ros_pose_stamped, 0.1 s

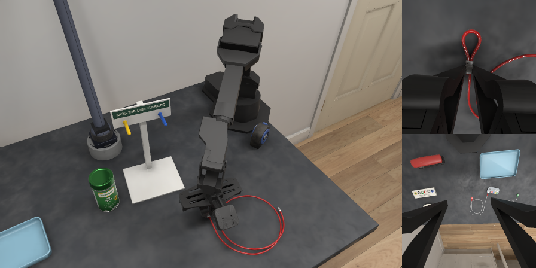R 301 -470 320, -4 -1 -100, -1 100 -1, 66. L 370 153 13, -3 -1 -100, 16 99 -1, 10. Camera 786 -118 774, -62 37 -69, 50 87 1
right_pose: {position: {x: 0.3012, y: -0.4702, z: 0.3198}, orientation: {x: 0.007, y: -1.000, z: 0.006, w: 0.019}}
right_gripper: {position: 0.0660}
left_pose: {position: {x: 0.3702, y: 0.1532, z: 0.0125}, orientation: {x: -0.083, y: -0.996, z: 0.006, w: 0.015}}
left_gripper: {position: 0.0099}

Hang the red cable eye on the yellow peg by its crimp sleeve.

left_pose: {position: {x: 0.3699, y: 0.1453, z: 0.0233}, orientation: {x: -0.083, y: -0.996, z: 0.013, w: 0.018}}
left_gripper: {position: 0.0000}
